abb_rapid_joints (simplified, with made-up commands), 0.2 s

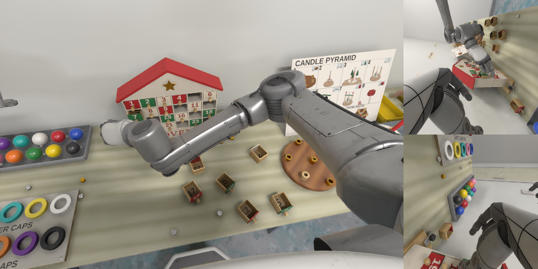R joints 68 22 -93 112 -3 -63 24, 560 160 166, 81 -2 -59, 2 100 -1, 34, tips 13 16 134, 16 85 136, 7 47 80, -11 43 71. L joints 101 110 -123 113 -16 36 37, 537 398 340, 68 -10 -72, 12 99 -3, 34, tips 13 -16 134, 16 -85 136, 7 -47 80, -11 -43 71. Torso joints 749. Base. Camera 128 -10 660, 59 -11 -80, -18 -98 0
T_ROB_R: MoveAbsJ [68.0,22.0,-93.4,112.1,-2.5,-63.1,24.1], v10, fine, tool0;
T_ROB_R: g_MoveTo 34.0;
T_ROB_R: Set_thumb [12.9,15.8,134.0];
T_ROB_R: Set_index [16.3,85.2,135.9];
T_ROB_R: Set_middle [7.1,46.7,80.3];
T_ROB_R: Set_ring [-10.9,43.5,70.9];
T_ROB_L: MoveAbsJ [101.1,110.0,-122.8,112.9,-15.8,35.6,36.9], v10, fine, tool0;
T_ROB_L: g_MoveTo 34.5;
T_ROB_L: Set_thumb [12.9,-15.7,134.0];
T_ROB_L: Set_index [16.0,-85.3,135.8];
T_ROB_L: Set_middle [7.1,-47.4,79.9];
T_ROB_L: Set_ring [-10.7,-43.3,71.3];
Set_torso [749.3];
Set_base [0.0,0.0,0.0];

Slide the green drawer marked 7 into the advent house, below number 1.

T_ROB_R: MoveAbsJ [68.3,22.4,-92.8,110.4,-2.0,-60.9,23.8], v80, fine, tool0;
T_ROB_R: g_MoveTo 34.1;
T_ROB_R: Set_thumb [12.6,16.0,134.0];
T_ROB_R: Set_index [16.4,84.7,135.9];
T_ROB_R: Set_middle [7.1,46.7,79.6];
T_ROB_R: Set_ring [-10.9,43.5,71.0];
T_ROB_L: MoveAbsJ [101.1,110.0,-122.8,112.9,-15.8,35.7,36.8], v10, fine, tool0;
T_ROB_L: g_MoveTo 34.6;
T_ROB_L: Set_thumb [13.1,-15.4,134.0];
T_ROB_L: Set_middle [7.1,-47.4,80.0];
T_ROB_L: Set_ring [-10.3,-43.9,71.3];
